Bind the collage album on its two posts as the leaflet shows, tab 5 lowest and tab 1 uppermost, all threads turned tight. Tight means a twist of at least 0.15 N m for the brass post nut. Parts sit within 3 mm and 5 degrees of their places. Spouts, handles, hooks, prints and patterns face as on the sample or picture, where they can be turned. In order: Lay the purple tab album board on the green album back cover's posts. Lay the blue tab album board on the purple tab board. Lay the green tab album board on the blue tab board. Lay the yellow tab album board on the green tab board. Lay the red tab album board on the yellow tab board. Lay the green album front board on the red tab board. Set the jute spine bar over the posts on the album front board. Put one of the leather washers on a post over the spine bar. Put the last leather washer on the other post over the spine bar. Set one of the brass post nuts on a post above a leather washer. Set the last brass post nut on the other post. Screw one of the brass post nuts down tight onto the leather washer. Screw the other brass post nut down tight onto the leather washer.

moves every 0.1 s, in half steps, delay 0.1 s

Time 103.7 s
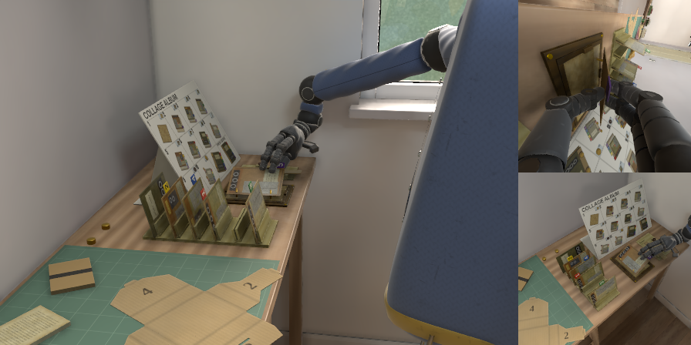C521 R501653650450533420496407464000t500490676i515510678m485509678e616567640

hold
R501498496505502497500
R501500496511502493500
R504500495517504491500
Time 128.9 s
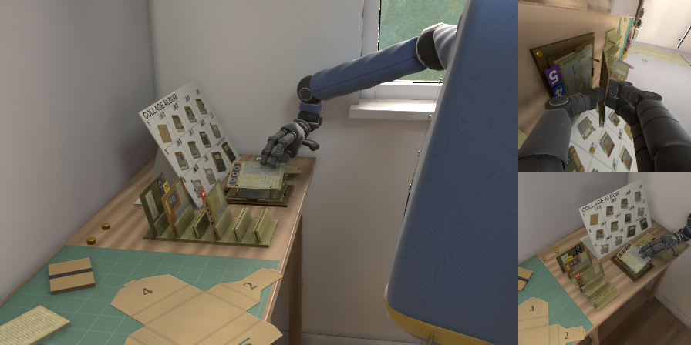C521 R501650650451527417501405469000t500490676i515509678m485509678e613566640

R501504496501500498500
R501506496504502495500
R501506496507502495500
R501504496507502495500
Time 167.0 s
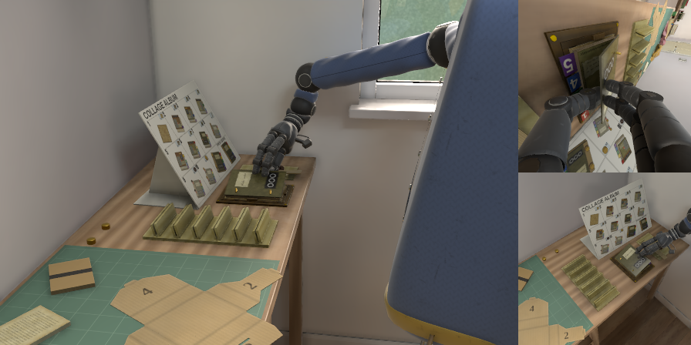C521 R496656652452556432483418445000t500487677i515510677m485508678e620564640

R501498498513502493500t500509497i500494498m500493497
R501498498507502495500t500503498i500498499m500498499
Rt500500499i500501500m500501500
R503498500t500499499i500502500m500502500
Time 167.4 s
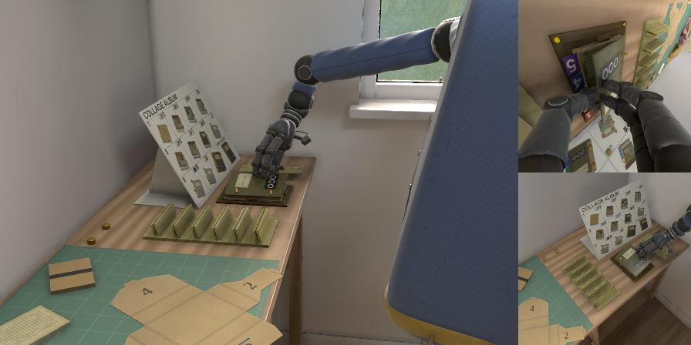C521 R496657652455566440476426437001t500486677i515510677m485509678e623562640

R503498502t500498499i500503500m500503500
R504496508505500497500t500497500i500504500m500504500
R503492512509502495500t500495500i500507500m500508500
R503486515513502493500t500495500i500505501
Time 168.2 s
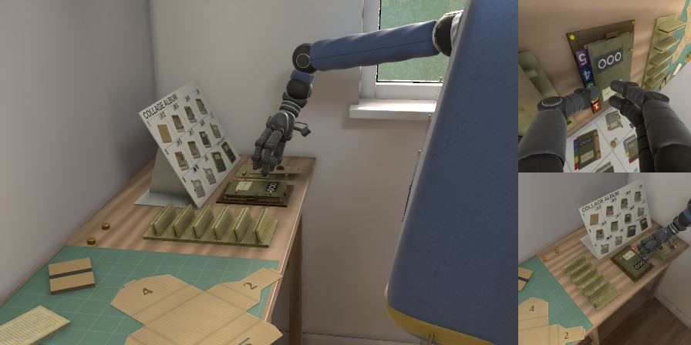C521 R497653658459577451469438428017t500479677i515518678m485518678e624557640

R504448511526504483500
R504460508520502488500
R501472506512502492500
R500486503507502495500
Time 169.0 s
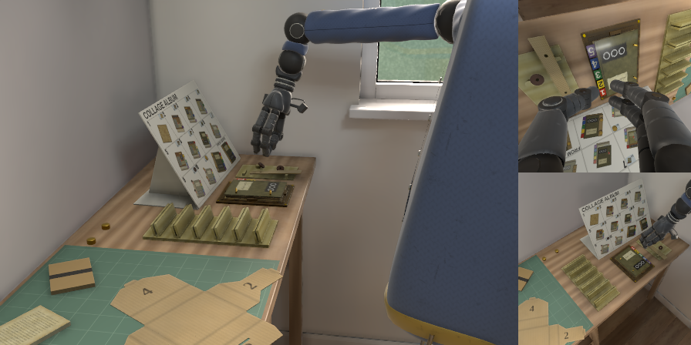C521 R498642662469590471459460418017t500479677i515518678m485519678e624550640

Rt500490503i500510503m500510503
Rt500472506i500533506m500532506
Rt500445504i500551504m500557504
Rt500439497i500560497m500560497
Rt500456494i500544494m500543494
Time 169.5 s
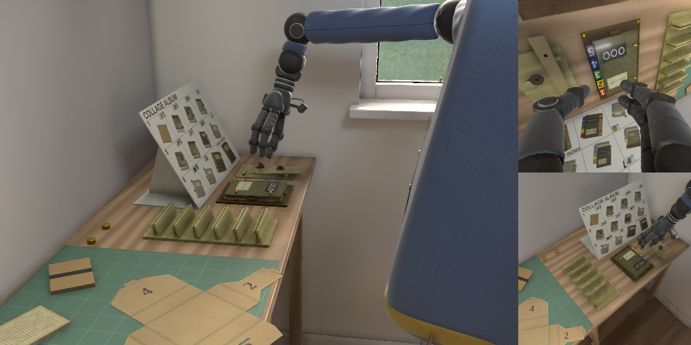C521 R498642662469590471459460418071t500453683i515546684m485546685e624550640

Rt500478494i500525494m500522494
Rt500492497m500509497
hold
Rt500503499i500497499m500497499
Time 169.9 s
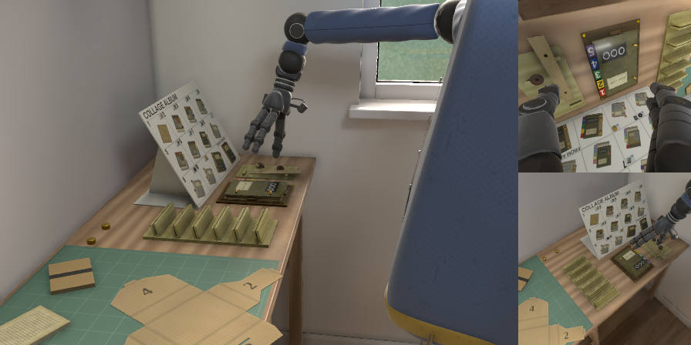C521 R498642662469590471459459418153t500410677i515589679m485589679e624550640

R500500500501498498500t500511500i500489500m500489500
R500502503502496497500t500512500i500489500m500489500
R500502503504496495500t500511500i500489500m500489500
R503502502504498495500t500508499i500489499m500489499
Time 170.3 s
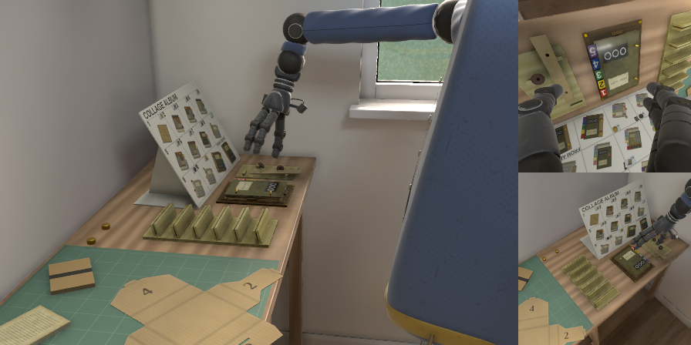C521 R498642663470591471460461417140t500418677i515580679m485580679e622549640

R503506505505496494500t500506500i500489500m500489500
R504508508508494493500t500505500i500489500m500489500
R501510511509494492500t500506500i500488500m500488500e469488504
R503512512509494489500t500507500i500488500m500489500e462484506
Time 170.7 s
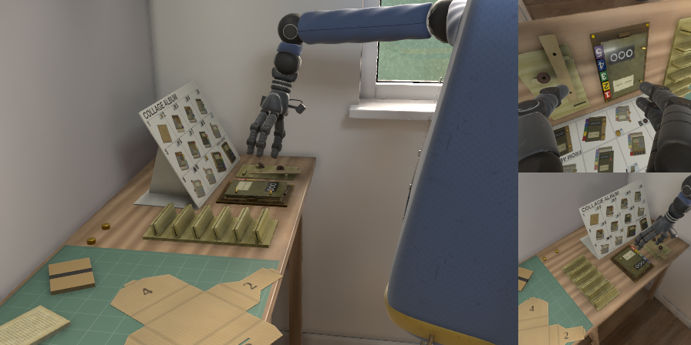C521 R498644665475593474461465415118t500427677i515567678m485568678e618549641

R503512512509492489500t500508500i500489500m500489500e458484502
R504514514509492489500t500508500i500488500m500488500e460482502
R504514514512492489500t500509500i500488498m500488499e457478499
R505512517513492487500t500509500i500488493m500488494e453474498
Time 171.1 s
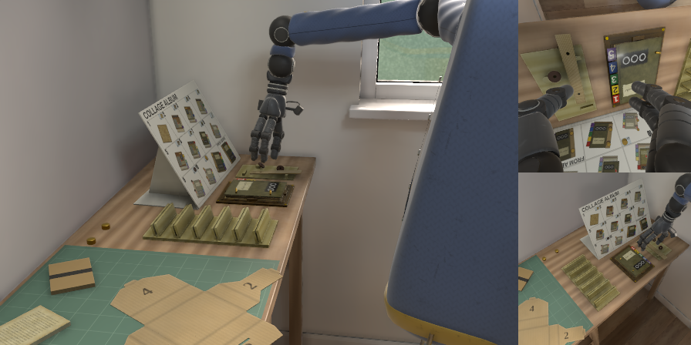C521 R499648668483596478464474411096t500436677i515554678m485554678e611544641

R505514517513492487500t500509500i500488487m500488488e448474497
R503516515513492487500t500509499i500488484m500487483e444476496
R503514515512492489500t500509498i500489488m500489487e447484496
R504512514509492489500t500511491i500497494m500497493
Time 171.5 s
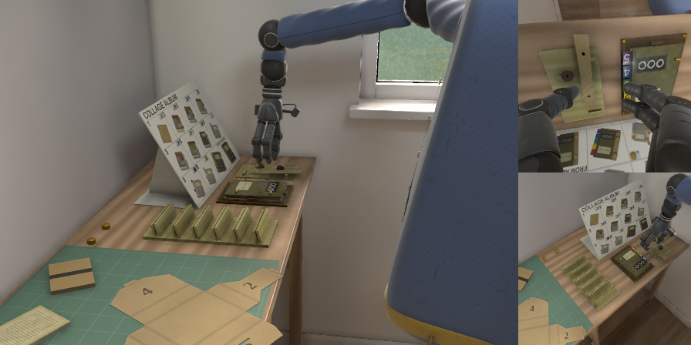C521 R500652673493599486468485407069t500446677i515537666m485537667e602538640

R504512514509492489500t500512487i500497498m500497498
R503510512510494490500t500513484
R501510508509494492500t500510492i500499500m500499500
R504508508508494493500t500502502i500497499m500497499
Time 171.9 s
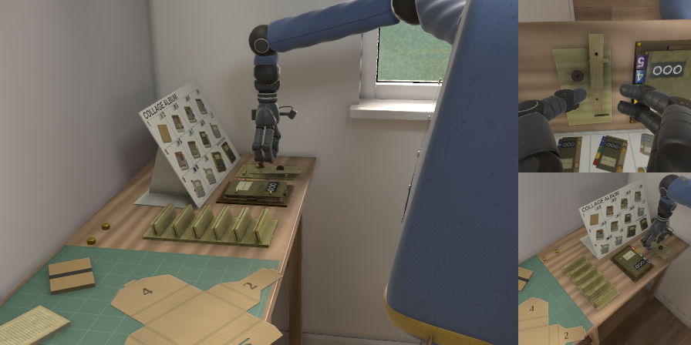C521 R501656677502600493472493404048t500461664i515532660m485532660e595537639

R503504505505496494500t500497503i500499500m500499500
R503502502504498495500t500500497
R502502501505498497500t500503494
R502502501504498498500t500504495
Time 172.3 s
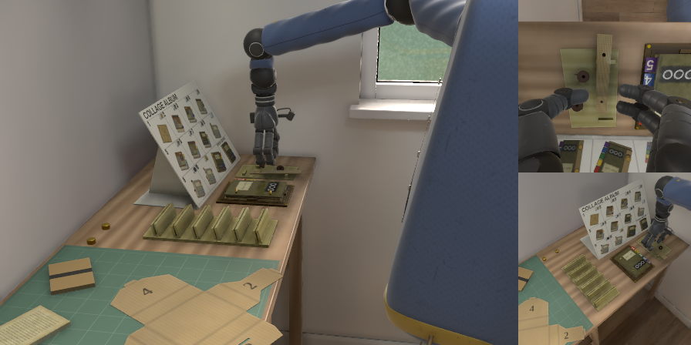C521 R502658679506600496475498403044t500463663i515530660m485530660e591536639

R500500500501498498500t500501499i500498499m500498499
Rt500502500i500501500m500501500
Ri500501500m500501500
Rm500501501
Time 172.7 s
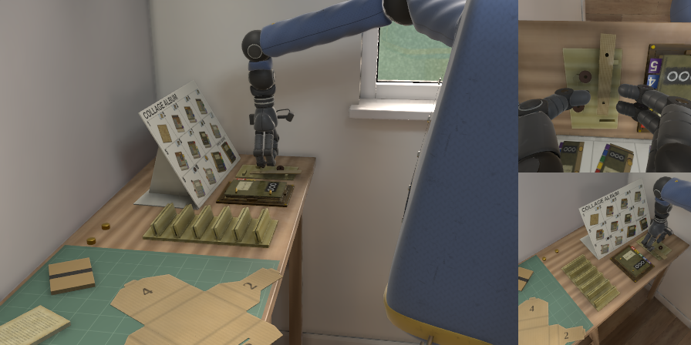C521 R502659679508600498477500403041t500467659i515529659m485530660e590537639

hold
hold
R501496498
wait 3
R501498498
R502502497
R502506497
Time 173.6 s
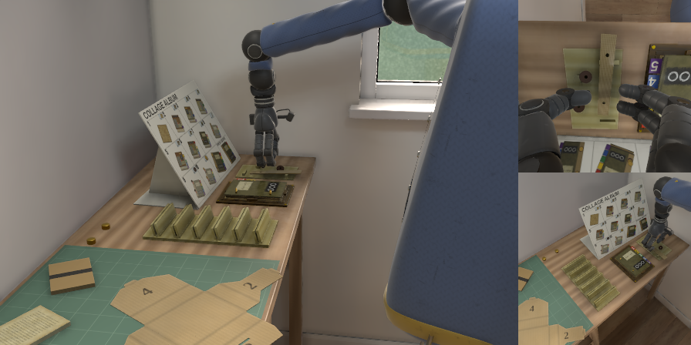C521 R502659680508600498477500403040t500468659i515531660m485531660e590537639

R502508497
R502508497
R502508497
R501506498
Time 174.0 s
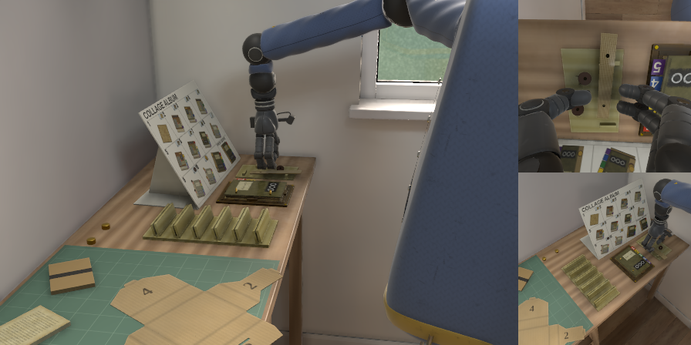C521 R502662680508600498477500403040t500468659i515531660m485531660e590538639

R501506498
R501506496
R501506496
R501506498
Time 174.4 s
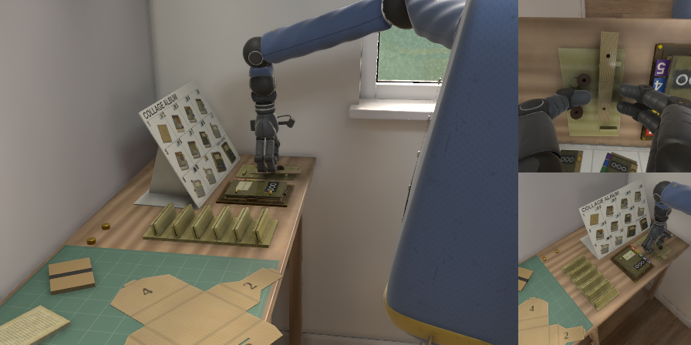C521 R502664680508600498477500403040t500468659i515531660m485531660e589539639

R501506498
R502506497
R501506496
hold
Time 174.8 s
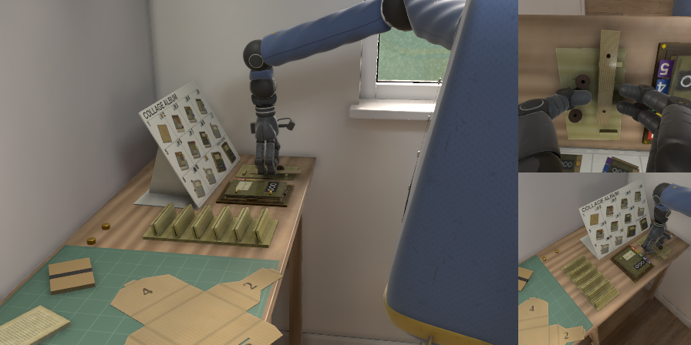C521 R503666680508600498476500403040t500468659i515531660m485531660e589540639

R500498497
Rt500504500i500496501m500495500
Rt500505500
Ri500495500m500495500
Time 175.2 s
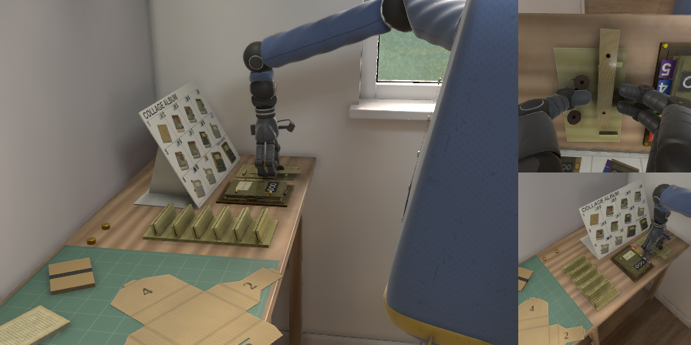C521 R502667679508600498477500403039t500469659i515530660m485530660e589541639

Rt500503500i500495500m500495500
Rt500502500i500495500m500495500
Rt500502500i500495500m500495500
Rt500503500i500495500m500495500
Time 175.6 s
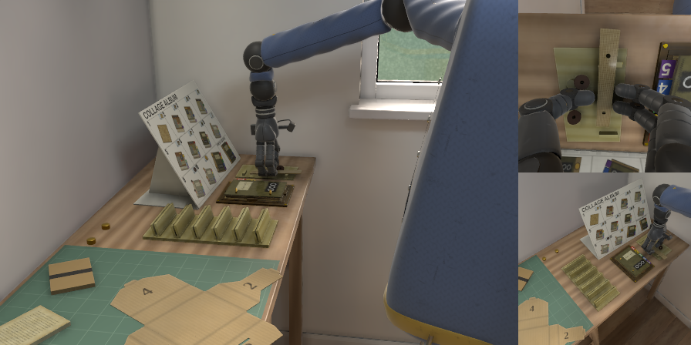C521 R502667680508600498477500403028t500473659i515524660m485524660e589541639

Rt500504500i500495500m500495500
Rt500504500i500495500m500495500
Rt500504500i500495500m500495500
Rt500501500i500495500m500495500
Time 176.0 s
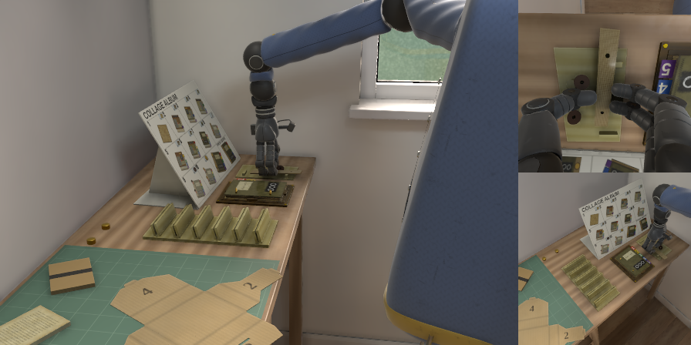C521 R502667679508600498477500403019t500477659i515519660m485518660e589541639

Rt500501499i500499499m500499499
Rt500503497i500498498m500498498
hold
Rt500505498i500496499m500496499
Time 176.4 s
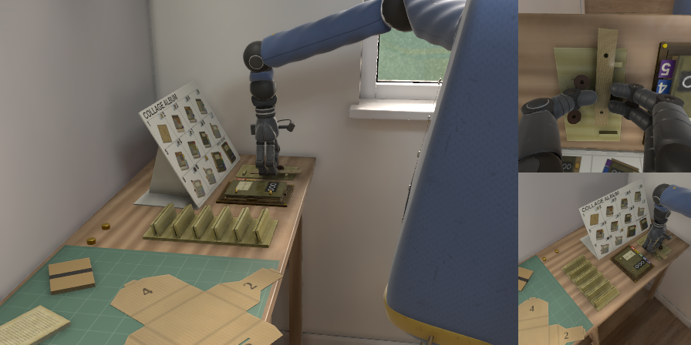C521 R502667679508600498476500403018t500477659i515517660m485517660e589541639

Rt500506498i500496499m500495499
hold
hold
R500484497
R498472493
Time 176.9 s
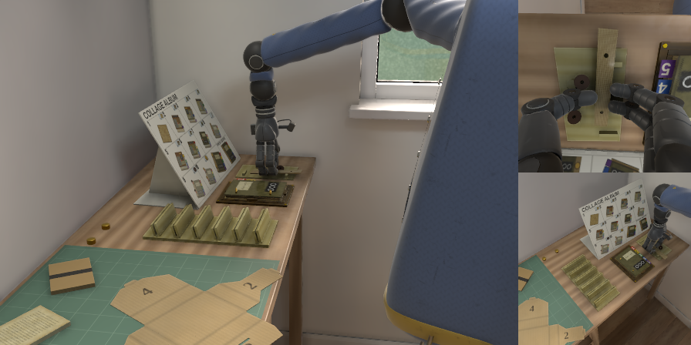C521 R502667679508600498476500403017t500477659i515517661m485517661e589541639

R492470478t500506497i500495498m500494497
R487474459502500501500
R478478434500498503500e503490500
R473480412500498503500e503490500
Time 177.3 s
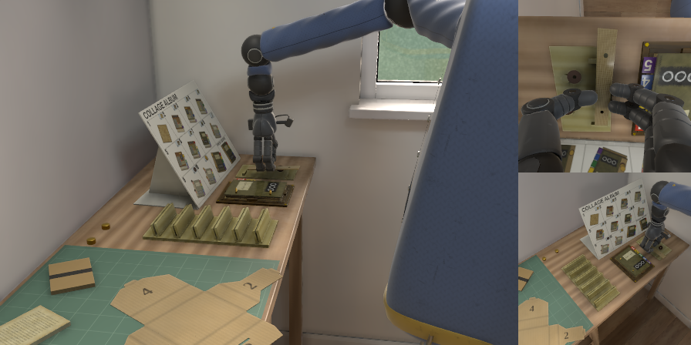C521 R500661673507600499477500403017t500477659i515517661m485517661e591538639

R467482400502498504500e496496499
R466484399501496506500e496498499
R466482399499496504500
R466482399499498504500
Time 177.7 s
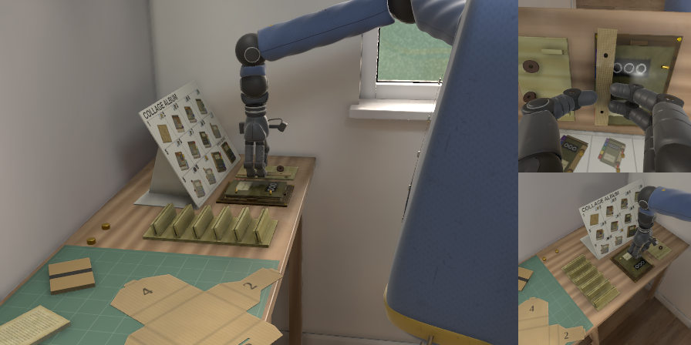C521 R493658652503600500479501402017t500477659i515517661m485517661e592536639

R468486408499498504500
R474486423499496504500
R484494446e484500498
R489502468
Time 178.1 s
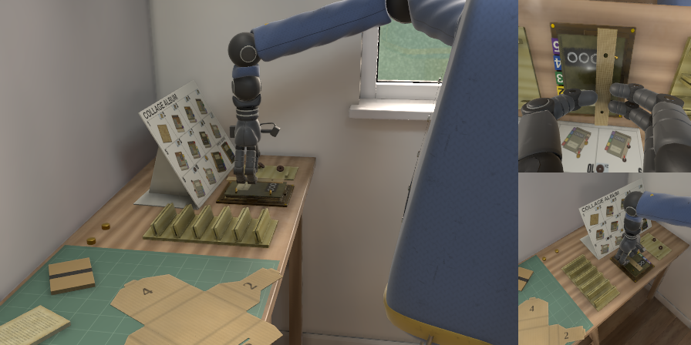C521 R487655634501600501481501402017t500477659i515517661m485517661e589535639

R494508485
R499510492
R501506496
hold
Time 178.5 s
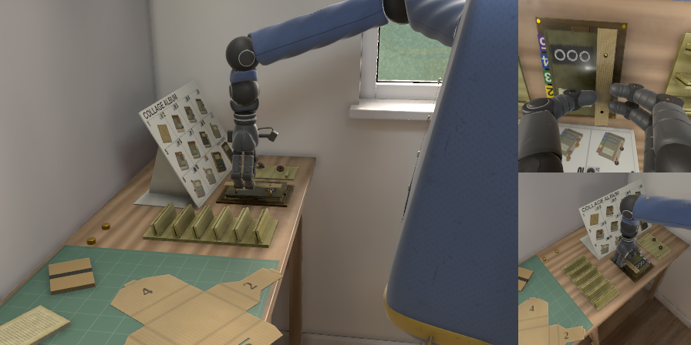C521 R486658631501600500481500402017t500477659i515517661m485517661e587536638

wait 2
R502500497
R502502497500500503500
R501506496500498503500
R501506496
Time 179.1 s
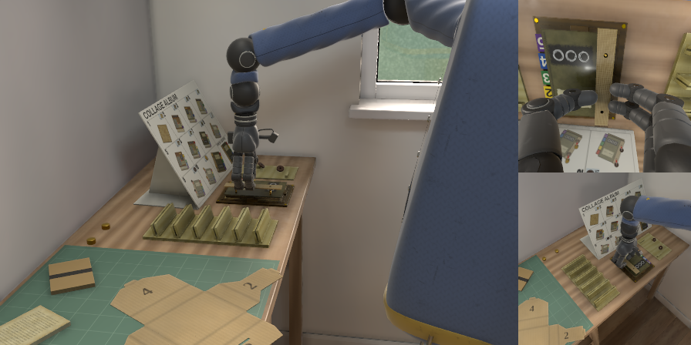C521 R486659631500600500481500402017t500477659i515517661m485517661e588536639

R501506496
R500508497
R500508497
R500506497
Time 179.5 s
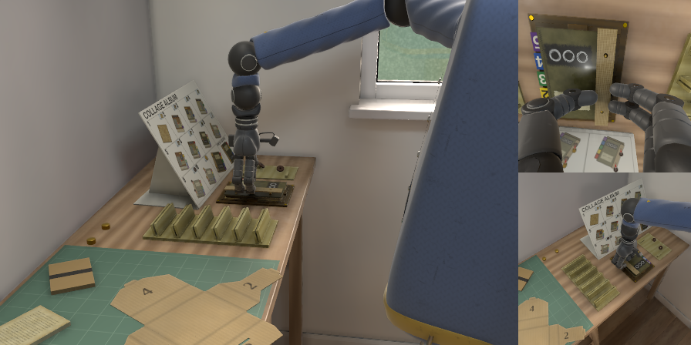C521 R486661631499600500482500402017t500477659i515517661m485517661e588538639

R501506498
R502508497
R502506497
R500506497
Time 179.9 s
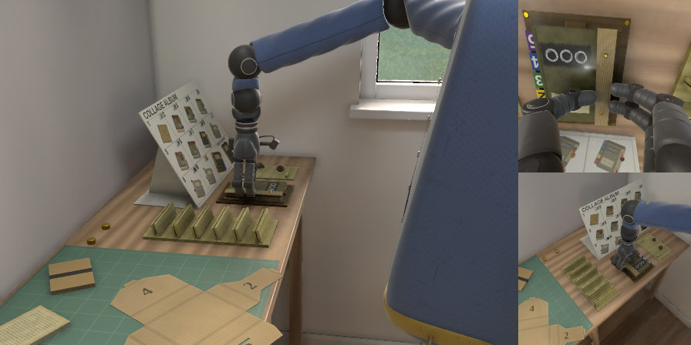C521 R486663631499600500482500402017t500477659i515517661m485517661e588539639

hold
R501496498
hold
hold
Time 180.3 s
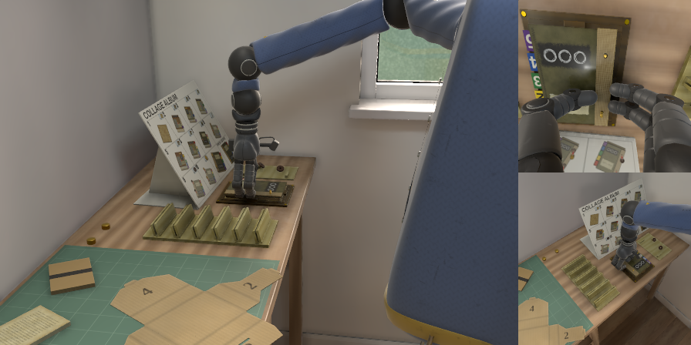C521 R486664631499600500482500402017t500477659i515517660m485517661e587539639

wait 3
R500496497t500505498i500497499m500496498
Rt500501500i500499500m500499500
R500494497t500499500i500501500m500501500
R501490496t500497500i500503500m500503500
R501482496t500496500i500504500m500504500
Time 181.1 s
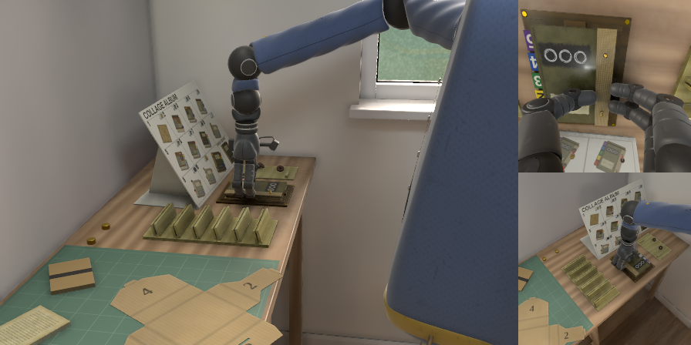C521 R486663631499600500482500402017t500477660i515517661m485517661e588539639

R501472498t500491500i500511500m500512500
R500466497i500512500m500512500
R500470497m500510499
R500480497t500498499
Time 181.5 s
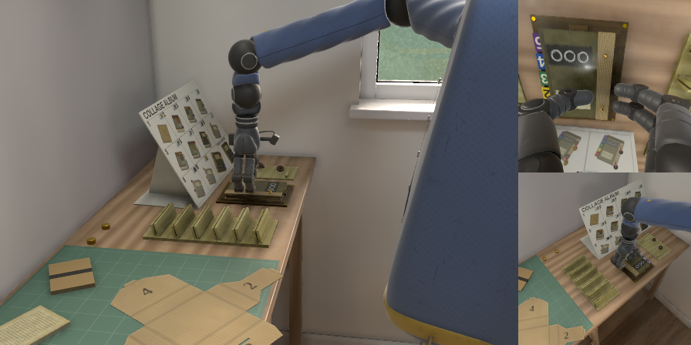C521 R486659631499600500482500402034t500469660i515526661m485526661e589537639

Rt500500499
hold
Ri500500499
R503498500t500501500i500499499m500499500
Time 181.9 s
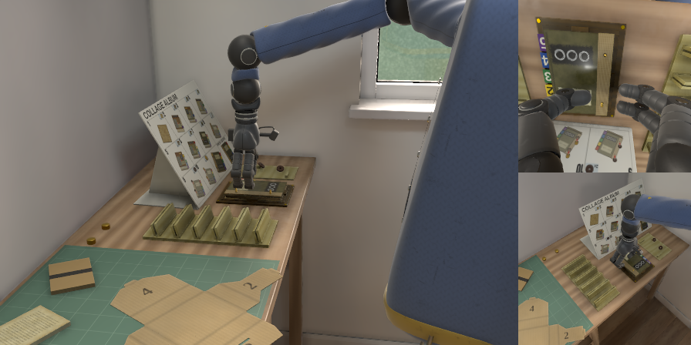C521 R486657631499600500482500402041t500468658i515531661m485531660e589536639

R504496514500500503500
R508494535501500508500i500499500
R516494561503500512500m500499500
R521494583503500515500e562506506
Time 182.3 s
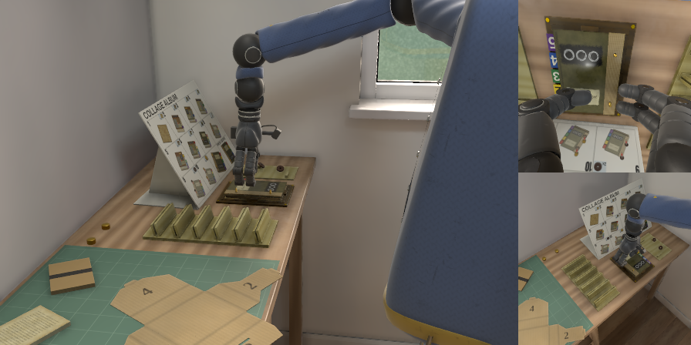C521 R487656636495600501482500402039t500469658i515530660m485530660e593537639

R521496596504500518500
R520498600505500519500
R520504603505500519500
R520506603505502519500e556520501
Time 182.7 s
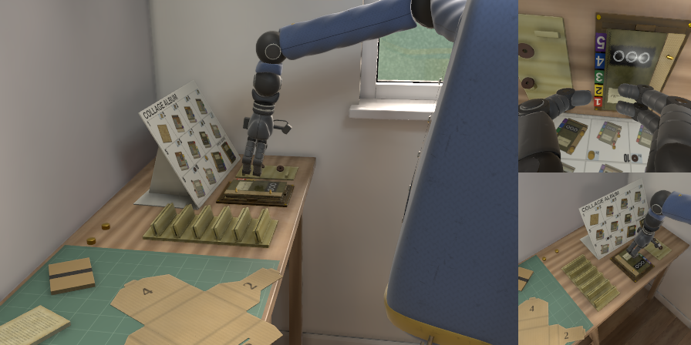C521 R490657658483598503482499402039t500469658i515529660m485530660e607539640

R523510603505502519500e551522500
R522510601505500519500e544522499
R519514595505500519500
R518516586506500518500
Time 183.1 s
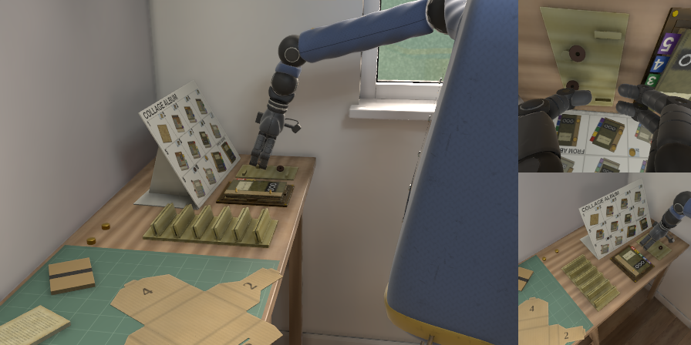C521 R494660681469595505482499402038t500469659i515529660m485530660e618543640

R513512564504500514500
R509506540504502508500
R503500515
hold
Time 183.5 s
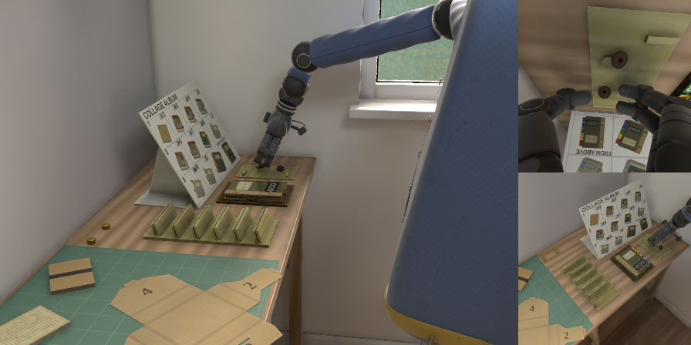C521 R497663694462592507481500402038t500469659i515529660m485530660e622547640

R501496496502500501500
hold
hold
R495498496
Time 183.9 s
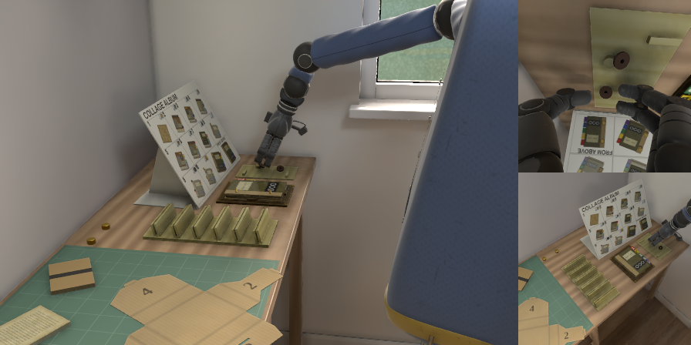C521 R497663694461592508481500402038t500469659i515529660m485530660e623547640

R492502497
R492504497
R495506496
R497506498
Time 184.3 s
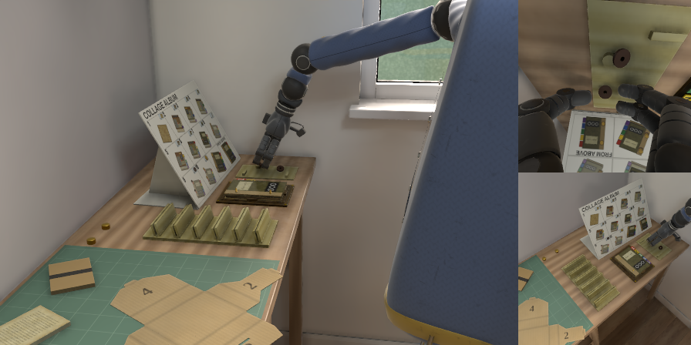C521 R495664694461592507481500402038t500469659i515529660m485530660e622548640

R497504498
R497504498
R497504498500498500500
R497502498
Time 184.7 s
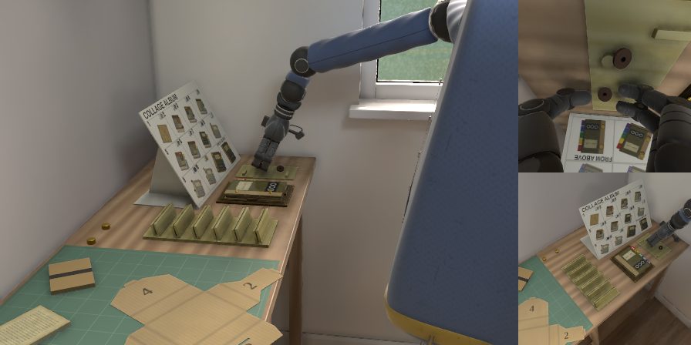C521 R494666694461592507482500402038t500469659i515529660m485530660e620549640

R501496498
hold
Ri500501501
hold
Ri500501501
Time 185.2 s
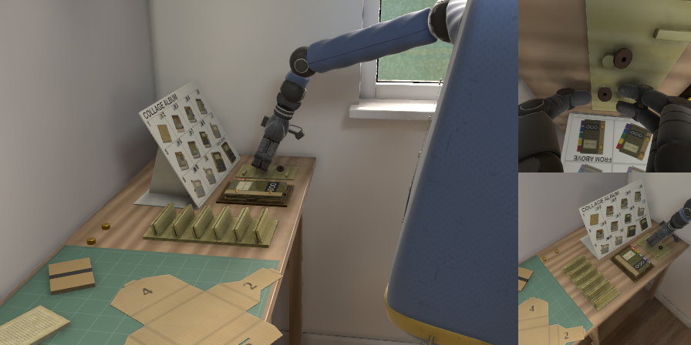C521 R494666694462592507482500402038t500469659i515529660m485530660e620549640

hold
Rt500505500i500496501m500495500
hold
Ri500495500m500495500
Rt500503500i500495500m500495500
Rt500502500i500495500m500495500
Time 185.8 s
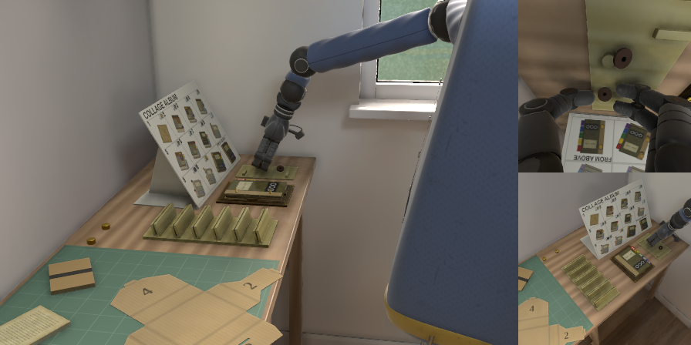C521 R494666694462592507482500402029t500473659i515525660m485525660e620549640

Rt500502500i500495500m500495500
Rt500503500i500495500m500495500
Rt500504500i500495500m500495500
Rt500504500i500495500m500495500
